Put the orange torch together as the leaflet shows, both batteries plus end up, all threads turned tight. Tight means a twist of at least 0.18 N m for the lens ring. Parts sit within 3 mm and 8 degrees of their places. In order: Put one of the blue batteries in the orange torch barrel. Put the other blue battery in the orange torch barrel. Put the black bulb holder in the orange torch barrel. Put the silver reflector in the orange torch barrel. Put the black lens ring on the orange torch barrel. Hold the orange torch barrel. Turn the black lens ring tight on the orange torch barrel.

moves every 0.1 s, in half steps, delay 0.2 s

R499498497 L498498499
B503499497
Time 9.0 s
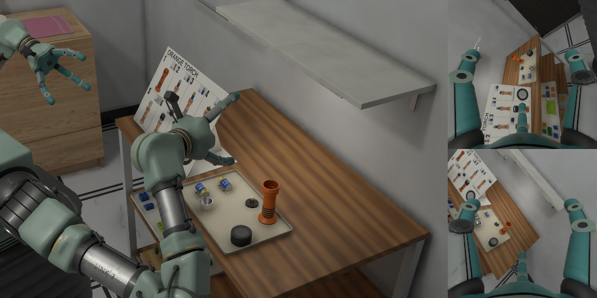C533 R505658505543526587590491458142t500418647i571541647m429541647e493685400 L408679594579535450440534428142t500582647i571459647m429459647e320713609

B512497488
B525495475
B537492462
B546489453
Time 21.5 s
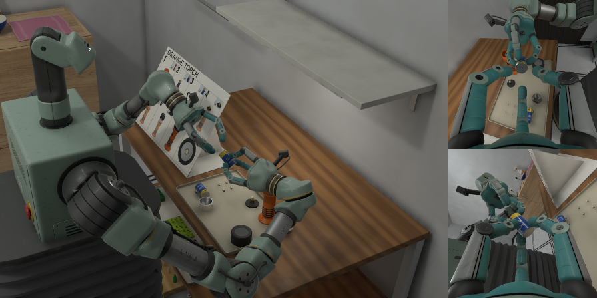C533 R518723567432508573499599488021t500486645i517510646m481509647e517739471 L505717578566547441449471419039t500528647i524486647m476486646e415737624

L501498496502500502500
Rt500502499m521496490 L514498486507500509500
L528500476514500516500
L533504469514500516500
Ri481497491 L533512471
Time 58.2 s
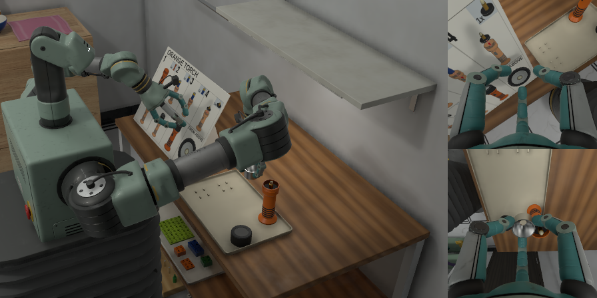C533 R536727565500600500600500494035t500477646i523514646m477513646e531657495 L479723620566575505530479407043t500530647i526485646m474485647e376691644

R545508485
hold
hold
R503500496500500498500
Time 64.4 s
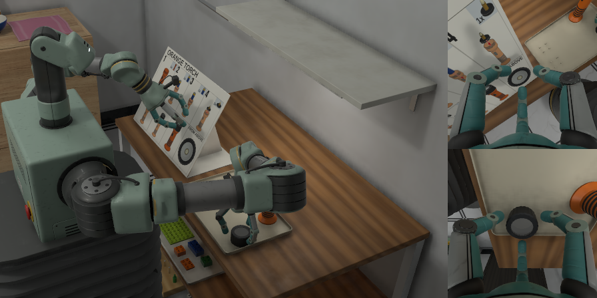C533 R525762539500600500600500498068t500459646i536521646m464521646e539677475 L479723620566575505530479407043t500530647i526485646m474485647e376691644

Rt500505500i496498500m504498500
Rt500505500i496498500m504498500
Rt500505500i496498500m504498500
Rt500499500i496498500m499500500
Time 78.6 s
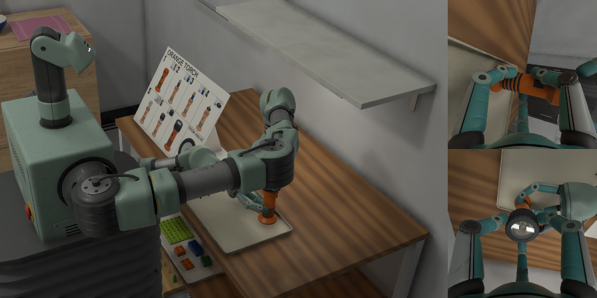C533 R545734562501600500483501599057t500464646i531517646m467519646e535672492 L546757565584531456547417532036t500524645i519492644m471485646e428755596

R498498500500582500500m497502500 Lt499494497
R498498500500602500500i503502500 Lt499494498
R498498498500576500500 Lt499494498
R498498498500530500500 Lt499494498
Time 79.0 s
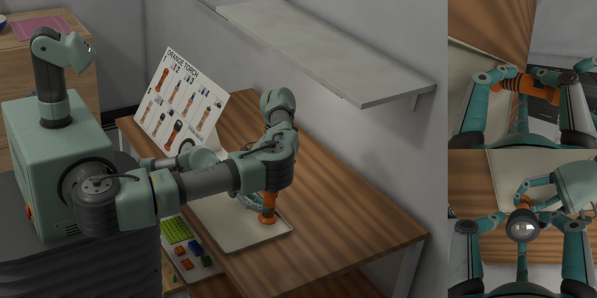C533 R545734562500600499520501598067t500458646i536520646m464520646e535674493 L546757565584531456547417532036t500524645i519492644m471485646e428755596

R498498498500484500500 Lt499494498
R498498498500460500500 Lt499494498
R498498500500450500500 Lt499494498
R498498500500446500500 Lt499494498
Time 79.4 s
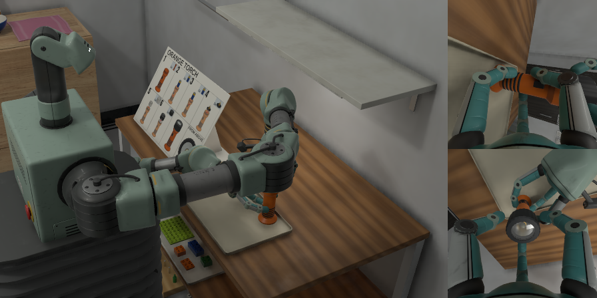C533 R545734562500600499528501596068t500458646i536521646m464520646e535674493 L546757565584531456547417532036t500525645i519492644m471485646e428755596

R498498500500446500500 Lt499494498
R498496500502446498500 Lt499494498
R498496498502446500500 Lt499494498
R498498498500446500500 Lt499494498
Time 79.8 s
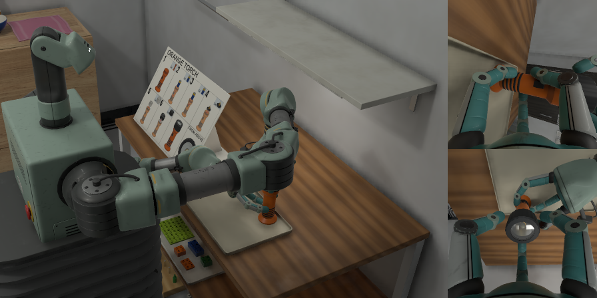C533 R545734562501600499501501600068t500458646i536521646m464520646e535673493 L546757565584531456547417532036t500525645i519492644m471485646e428755596

R500498498500446500500 Lt499494498
R500498498500442500500 Lt499494497
R498498498500416500500 Lt499494497
R498498498500392500500 Lt499494498
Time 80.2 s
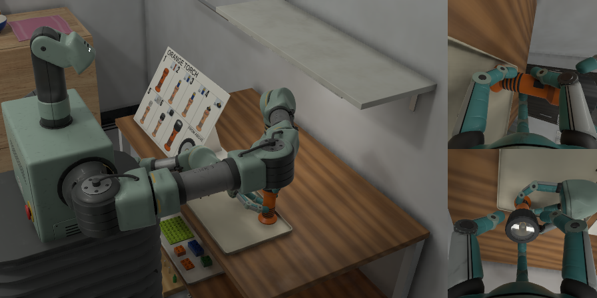C533 R545734562501600500473500596068t500458646i536521646m464520646e535672492 L546757565584530456547417532036t500525645i519492644m471485646e428755596

R498498498500390498500 Lt499494498
R498496500500408500500 Lt499494498
R498498500500428500500 Lt499494498
R498498500500440500500 Lt499494498
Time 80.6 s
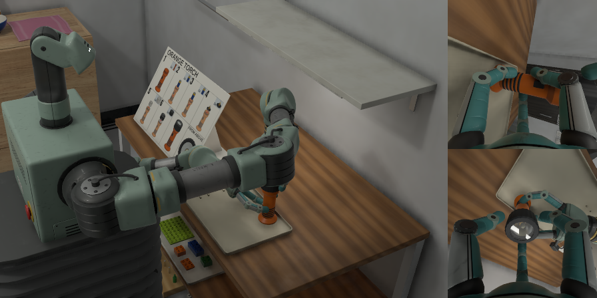C533 R545734562501600500428500570068t500458646i536521646m464520646e535670492 L546757565584531456547417532036t500525645i519492644m471485646e428755596

R498498498500444500500 Lt499494498
R498496498500440500500 Lt499494498
R498496498500416500500 Lt499494498
R498496498500386500500 Lt499494498
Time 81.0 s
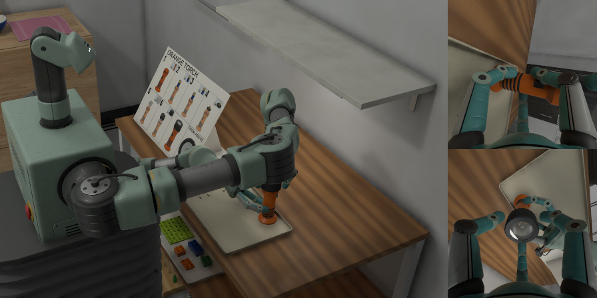C533 R545734562501600500410500544068t500458646i536521646m464520646e534669492 L546757565584531456547417532036t500525645i519492644m471485646e428755596

R498498498500360500500 Lt499494498
R498498498500346500500 Lt499494498
R498498498500340500500 Lt499494498
R498498500502340500500 Lt499494498
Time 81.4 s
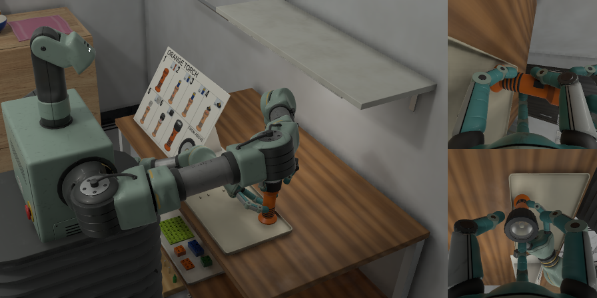C533 R545734562500600501401500483068t500458646i536521646m464520646e534666492 L546757565584531456547417532036t500525645i519492644m471485646e428755596

R498498500502338500500 Lt499494498
R500498498502338500500 Lt499494498
R500498498500338498500 Lt499494498
R498496498500338498500 Lt499494498
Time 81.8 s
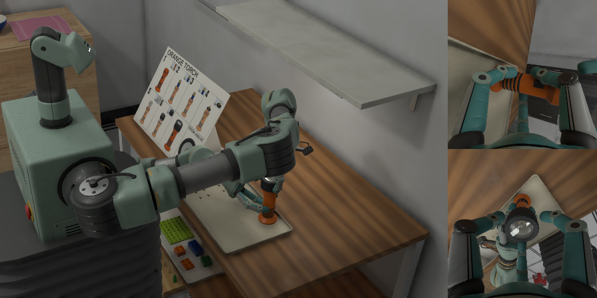C533 R545734562499600501446500416068t500458646i536521646m464520646e534664493 L546757565584530456547417532036t500525645i519492644m471485646e428755596

R498498498500338498500 Lt499494498
R498498500500338500500 Lt499494498
R498498498500338500500 Lt499494497m521511491
R498496500500338500500 Lt499494497
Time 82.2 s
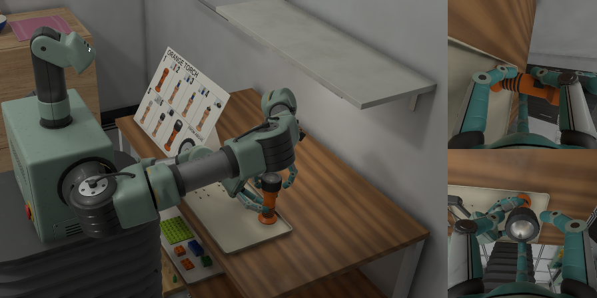C533 R545734562499600500526501404068t500458646i536521646m464520646e533662493 L546757565584530456547417532036t500525645i519492644m471485646e428755596

R498496500500338500500 Lt499494498
R498498500500338500500 Lt499494498
R498498498500338500500 Lt499494498
R498498498500342500500t500504500i497498500m504498500 Lt499494498
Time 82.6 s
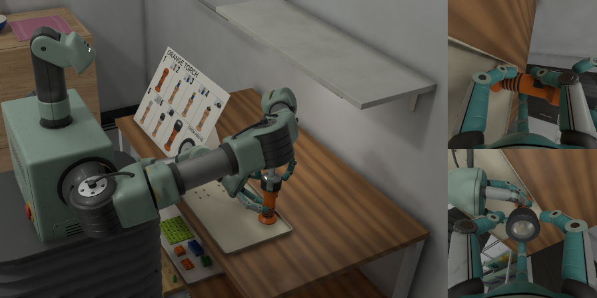C533 R545734562499600500589500455068t500458646i536521646m464520646e532661494 L546757565584531456547417532036t500525645i519492644m471484646e428755596

R498498498500368500500t500505500i496498500
R498498498500398500500i496498500m504498500 Lt499494498
R498498498500426500500t500505500i496498500m504498500 Lt499494498
R498496498500440500500t500505500i496498500m504498500 Lt499494498
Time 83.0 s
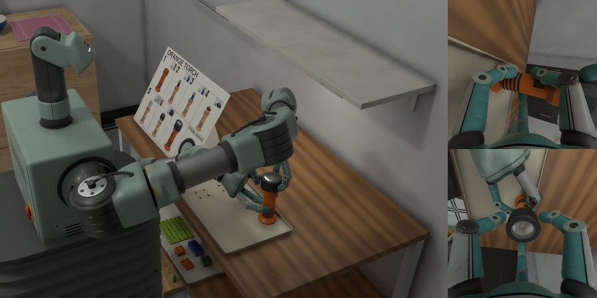C533 R545734562500600499597501526060t500462647i533519646m467519647e532660495 L546757565584531456547417532036t500525645i519492644m471484646e428755596

R498496498500444500500t500505500i496498500m504498500 Lt499494498
R498498500500448500500t500505500i501500500m504498500 Lt499494498
R498498500500462500500t500503499i496497499m504498499 Lt499494498
Rt500507498i489493497m511494497 Lt499494498
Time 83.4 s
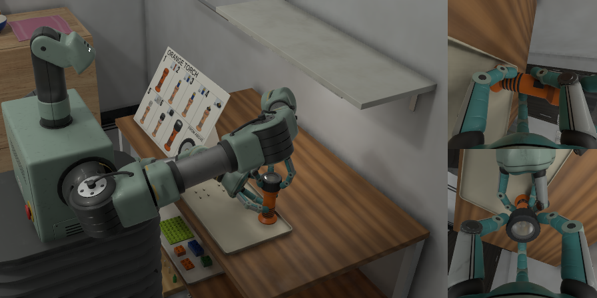C533 R545734562500600499584501554055t500466647i531519647m469517647e532659495 L546757565584530456547417532036t500525645i519492644m471484646e428755596

R498498498500490500500t500512496i482489494m517491494 Lt499494497
Rt500513496m518491494 Lt499494497
hold
hold
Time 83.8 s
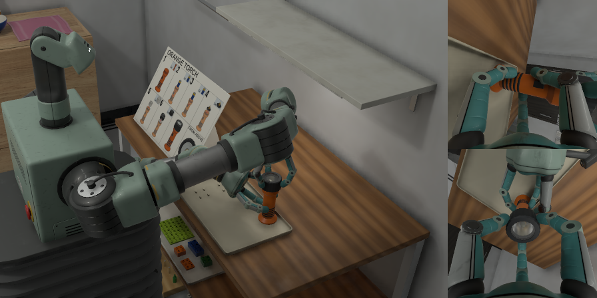C533 R545734562500600499579501562052t500467646i530518646m470516647e532659495 L546757565584530456547417532036t500524645i519492644m471484646e428755596

R498498498500544500500
R498498500500586500500
R498498500500626500500
R498498500500642500500
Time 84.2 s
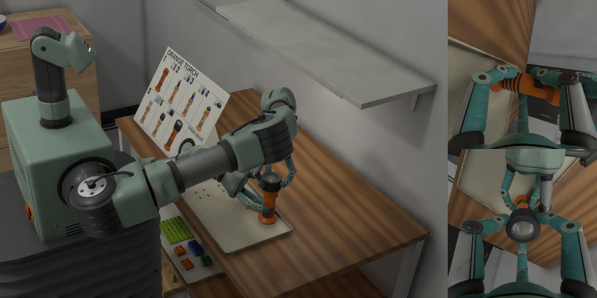C533 R545734562500600499587501550052t500468646i530517647m470517647e532659495 L546757565584531456547417532036t500525645i519492644m471484646e428755596

R498498500500648500500
R496498499500650500500
R498498500500652500500
R498498500500652500500
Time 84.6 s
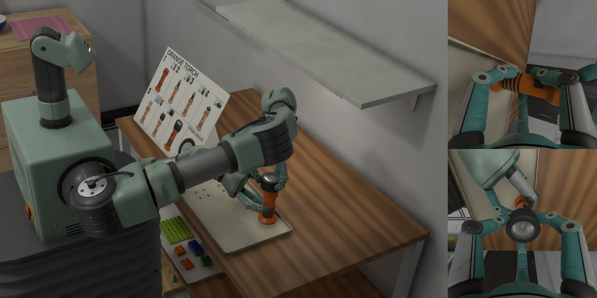C533 R545734562499600499598501478052t500468646i530517647m470517647e532660495 L546757565584531456547417532036t500525645i519492644m471484646e428755596

R498498500500652500500e504520499
R498498500500652500500i482492494
R498498500500652500500
R498496500500652500500
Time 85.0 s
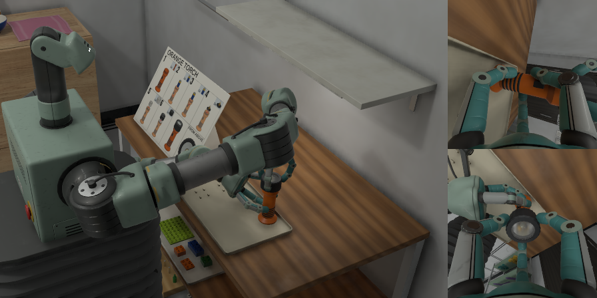C533 R545734563499600500554501416052t500468646i530517646m471517647e533662494 L546757565584531456547417532036t500525645i519492644m471484646e428755596

R498498500500652500500
R498498500500652500500
R498498500500652500500
R498498498500652500500
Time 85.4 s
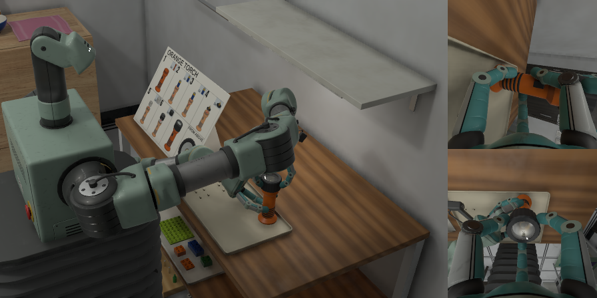C533 R545735563499600501479501402052t500468646i530518646m470517647e533664494 L546757565584531456547417532036t500524645i519492644m471484646e428755596

R498498498500652500500
R498498498500650500500
R498498498502650500500
R500498498502652500500
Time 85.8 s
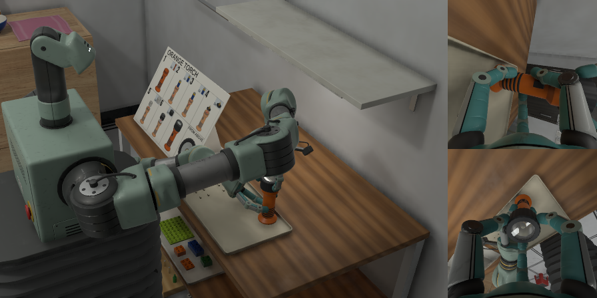C533 R546735563500600501416501445052t500468646i530518646m470517647e534665493 L546757565584531456547417532036t500524645i519492644m471484646e428755596

R498498498502652500500
R500498498500652500500
R498496498500652500500
R498496498500652500500
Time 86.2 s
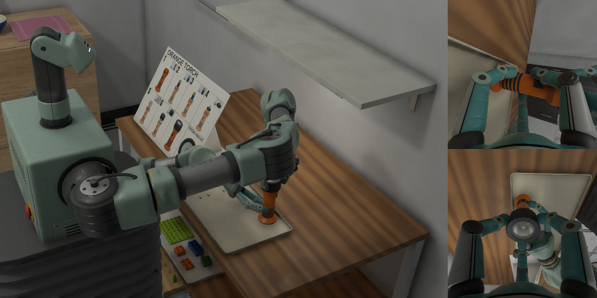C533 R546735563501600501402501520052t500468646i530518646m470517647e534667493 L546757565584531456547417532036t500524645i519492644m471484646e428755596

R498498498500652500500 L498502498
R498498498502652500500t500509497i486494496m513493496
R498498498502652500500t500503499i495498499m505498499
R498498498502652500500t500499500i501500500m499500500
